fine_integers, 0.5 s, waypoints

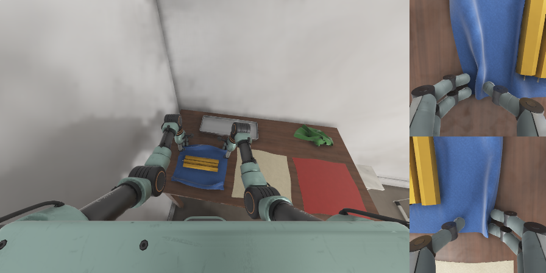R 524 -124 818, 1 19 -98, 99 -16 -2, 36, tips 0 -28 145, 12 28 146, -12 22 145. L 565 128 816, -4 -12 -99, -99 16 2, 18, tips 0 17 142, 12 -20 144, -12 -17 144. Base. Head 0 55. Camera 125 0 1558, 57 0 -82, 0 -100 0
52382,-12432,81822,-22849,-19345,-1980,3582,0,-2829,14524,1151,2752,14632,-1152,2174,14498,56472,12815,81616,19614,-23080,937,1767,0,1654,14185,1151,-1972,14389,-1152,-1674,14390,0,0,0,10,9590

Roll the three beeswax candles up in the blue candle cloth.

53148,-12603,81618,-22838,-19328,-1956,603,0,-1098,14024,1151,1301,14299,-1152,1198,14346,57255,12678,81327,19610,-23066,931,1140,0,1459,14267,1151,-1650,14479,-1151,-1247,14471,2,2,0,21,9588
